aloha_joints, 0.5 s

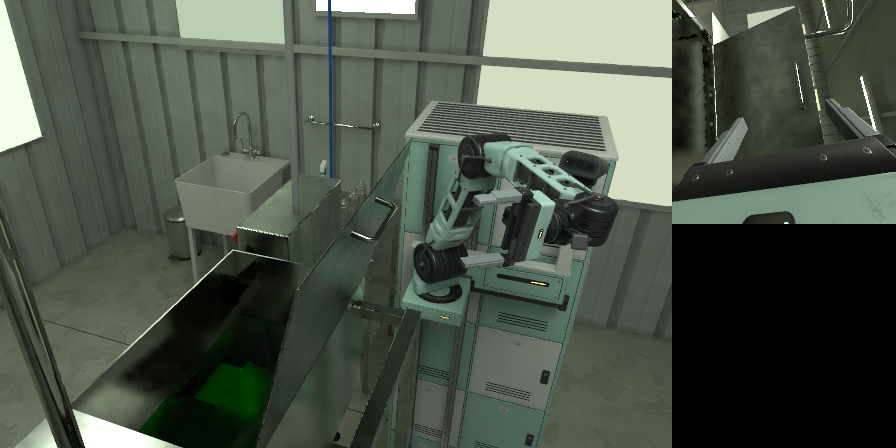R joints -44 15 -7 80 -90 91 0, 724 -3 1786, 59 -81 3, 5 8 100, 110. Torso joints 992. Camera 1497 48 2201, -82 -31 -47, -35 94 0
[-0.766, 0.258, -0.118, 1.403, -1.574, 1.589, 0.004, 1.00, 0.992]

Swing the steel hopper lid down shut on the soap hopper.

[-0.756, 0.222, -0.144, 1.499, -1.714, 1.529, 0.023, 1.00, 0.992]
